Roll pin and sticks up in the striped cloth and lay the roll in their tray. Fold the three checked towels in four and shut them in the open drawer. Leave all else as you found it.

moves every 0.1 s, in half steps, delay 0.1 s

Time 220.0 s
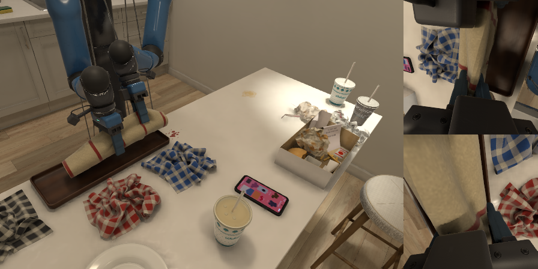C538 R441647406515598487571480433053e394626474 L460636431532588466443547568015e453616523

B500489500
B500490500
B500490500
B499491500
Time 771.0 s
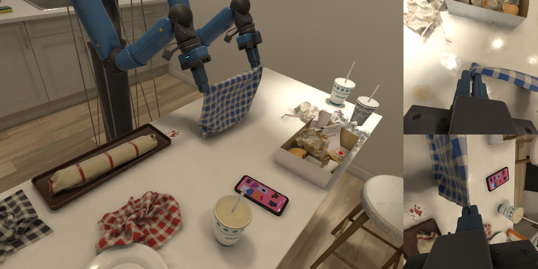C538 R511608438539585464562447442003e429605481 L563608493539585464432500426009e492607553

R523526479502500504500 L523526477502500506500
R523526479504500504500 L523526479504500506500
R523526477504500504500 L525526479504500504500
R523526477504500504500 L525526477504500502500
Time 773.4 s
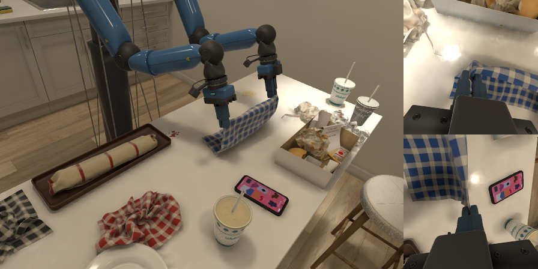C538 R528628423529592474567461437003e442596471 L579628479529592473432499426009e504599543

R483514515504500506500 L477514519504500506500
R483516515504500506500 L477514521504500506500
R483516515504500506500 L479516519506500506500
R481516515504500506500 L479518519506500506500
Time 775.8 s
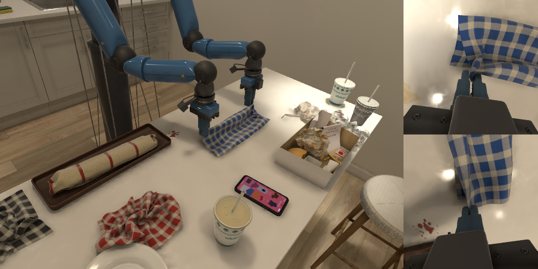C538 R513649437507600493573490432003e437600474 L562649494507599492432499426009e497604548

R500518504502500502500 L498516504
R498518504502500504500 L498516506
R498516504502500504500 L498516506502500502500
R500516506502500502500 L498516504
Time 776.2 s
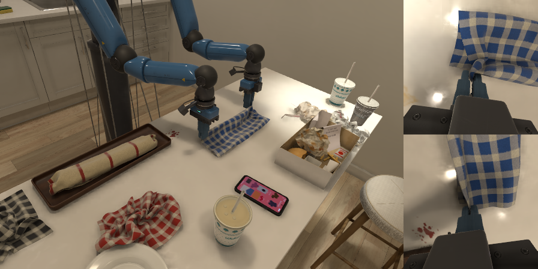C538 R513653438505600495573493432003e438599474 L562653495506600493432499426009e497604549

R500516504502500502500 L500516504
R500516504502500502500 L500516506
R500512504502500502500 L498514504
R498510504 L498510502502500502500
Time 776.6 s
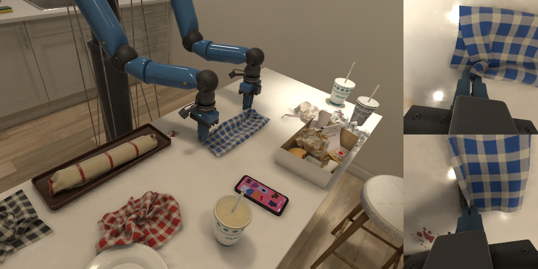C538 R513657439503600497573496432003e438599474 L562657496506600494432499426009e497604549

hold
hold
hold
hold
R500500500500500500523 L500500500500500500521
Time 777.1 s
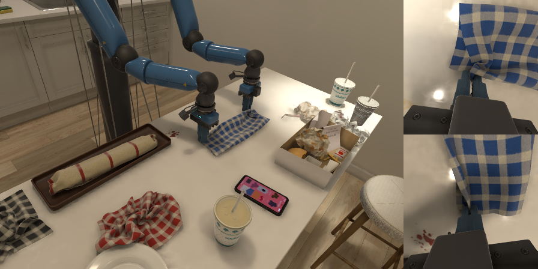C538 R513658439503600497573496432003e438599474 L562658496505600495432499426009e497604549

hold
hold
hold
hold
hold
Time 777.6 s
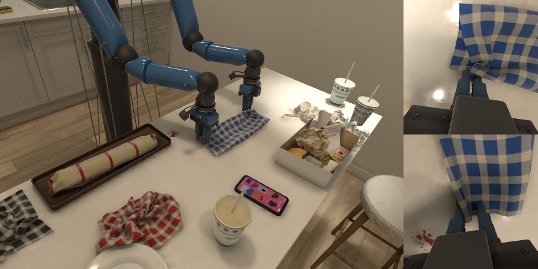C538 R513658439503600497573496432026e438599474 L562658496505600495432499426009e497604549

L498498502
hold
hold
hold
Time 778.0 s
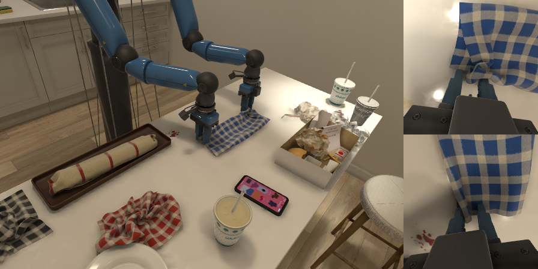C538 R513658439503600497573496432026e438599474 L562658496505600495432499426030e497604549

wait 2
R500490500500500500504 L500492502500500500505
R498478498 L498482504
R498464498 L498472504
R498456496502500500540 L500464504500500500510
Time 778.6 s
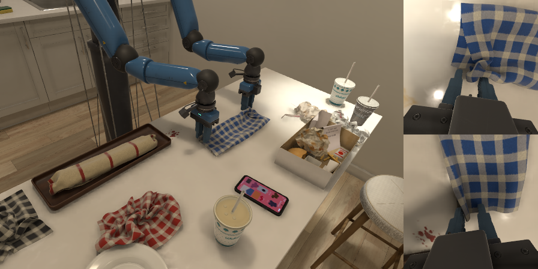C538 R513654439503600497573496432030e438599474 L562654497505600495432499426035e497604549

R501450488506498494540 L506458500
R503448480511498485536 L512460493
R502446466513500483500 L521460481
R504446456513500483500 L530460470
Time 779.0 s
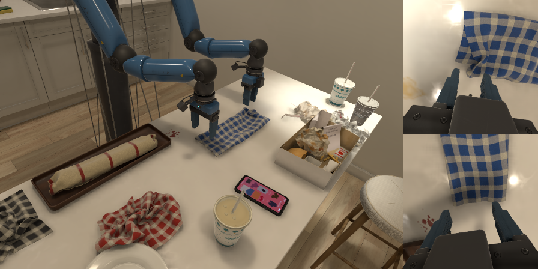C538 R513642434512599504573494432080e437598470 L565645495505600495432499426040e500602547

R504456458511498487500 L530468470
R502468466507498490500 L525478477
R501482482 L513488489
R500492496502500498500 L504494498
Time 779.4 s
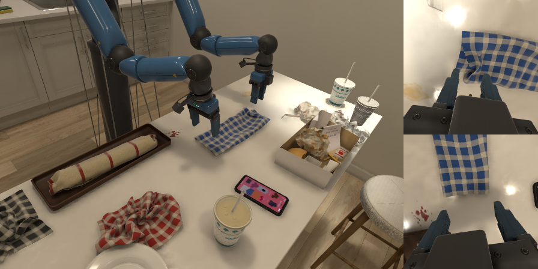C538 R514635426519598510573493432080e438596464 L570640490505600495432500426040e506598542

R498498502
hold
hold
L500500500
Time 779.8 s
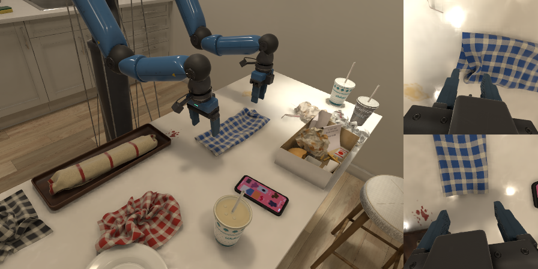C538 R513635427520597511573493432080e438596464 L570640490505600495432499426040e506598542

hold
R500500500
R500500500
hold
hold
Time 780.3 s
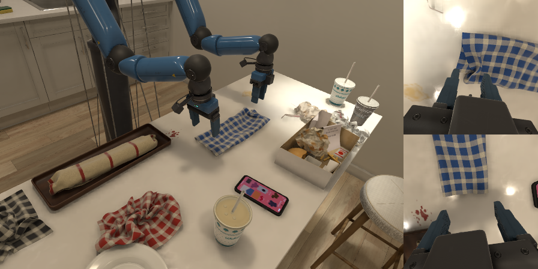C538 R514635427520597511573493432080e438596464 L570640490505600495432499426040e506598542

R494498494502500500514 L487500487498502498505
R485496489504500498500 L472500469
R477492481506500494500 L457500452498502498500
R471492478508500492500 L447500439498502498500
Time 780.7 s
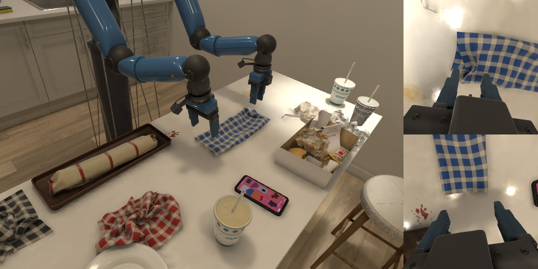C538 R512634425521597513573493432087e436596463 L566640486506600494432499427045e503598540

R467492474508500494500 L442502433498502496497
R469494476508498494500 L442502433496502496500
R471494476508498494500 L442504435
R473494477508500494500 L444506435498502498500
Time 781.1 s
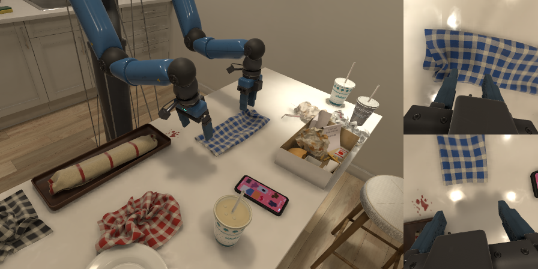C538 R505633419526595518573493432094e431597460 L553641471508599492431500428042e498598535

R473496477508500492500 L444506435496502496500
R473498475508500492500 L442506433
R471496476508500494500 L438508427498502498500
R471496476508498494500 L434512423498504498500
